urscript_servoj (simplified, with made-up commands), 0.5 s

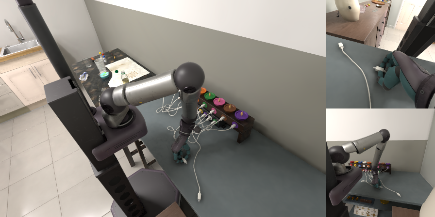R joints 50 69 27 114 109 -67 53, 240 -224 2, -4 -45 -89, -99 10 0, 1, tips 17 35 106, 19 58 108, 6 44 70, -10 40 62, -21 40 56. Torso joints 776. Base. Camera -40 -634 801, 35 67 -65, 82 -55 -13
servoj([0.8662, 1.2004, 0.4754, 1.9981, 1.8969, -1.1760, 0.9183])
rq_move(253)
set_thumb([0.017, 0.035, 0.106])
set_index([0.019, 0.058, 0.108])
set_middle([0.006, 0.044, 0.070])
set_ring([-0.010, 0.040, 0.062])
set_little([-0.021, 0.040, 0.056])
set_torso([0.776])
set_base([0.000, 0.000, 0.0000])

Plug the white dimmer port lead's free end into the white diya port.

servoj([0.6548, 1.0771, 0.6310, 2.1471, 1.8755, -1.2897, 0.9149])
rq_move(255)
set_thumb([0.022, 0.058, 0.090])
set_index([0.024, 0.035, 0.090])
set_middle([0.006, 0.044, 0.065])
set_ring([-0.010, 0.041, 0.057])
set_little([-0.021, 0.041, 0.052])
set_torso([0.777])
